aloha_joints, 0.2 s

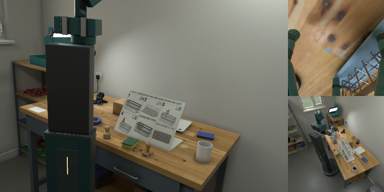R joints -26 38 59 -32 -67 -131, 609 188 54, 5 -2 -100, -94 33 -5, 148, tips 0 -84 153, 73 42 152, -73 42 152. Torso joints 797. Base. Camera -1247 -419 704, 96 5 -28, 8 -99 7
[-0.446, 0.661, 1.034, -0.551, -1.173, -2.280, 1.00, 0.000, -0.084, 0.153, 0.073, 0.042, 0.152, -0.073, 0.042, 0.152, 0.797, 0.000, 0.000, 0.000]

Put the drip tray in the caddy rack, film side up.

[-0.452, 0.648, 1.036, -0.559, -1.166, -2.269, 1.00, 0.000, -0.083, 0.153, 0.073, 0.042, 0.152, -0.073, 0.041, 0.153, 0.796, 0.000, 0.000, 0.000]
